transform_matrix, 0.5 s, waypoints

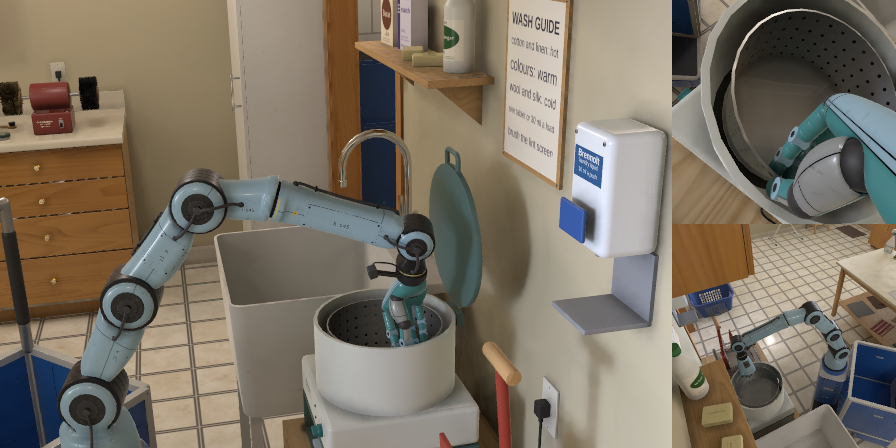R 774 400 347, 33 -25 -91, -72 55 -41, 0, tips 18 45 148, 25 63 149, 5 63 149, -14 61 145, -33 60 129. Camera 1567 -1027 1210, -53 78 -33, 84 55 -3
matrix: -0.609 -0.723 0.327 0.774 -0.793 0.555 -0.251 0.400 0.000 -0.412 -0.911 0.347; gripper: 0.000; thumb: 0.018 0.045 0.148; index: 0.025 0.063 0.149; middle: 0.005 0.063 0.149; ring: -0.014 0.061 0.145; little: -0.033 0.060 0.129

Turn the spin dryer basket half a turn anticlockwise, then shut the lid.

matrix: -0.457 -0.805 0.377 0.790 -0.889 0.415 -0.193 0.422 -0.001 -0.424 -0.906 0.347; gripper: 0.003; thumb: 0.018 0.043 0.148; index: 0.025 0.065 0.149; middle: 0.005 0.066 0.149; ring: -0.015 0.063 0.144; little: -0.033 0.062 0.129
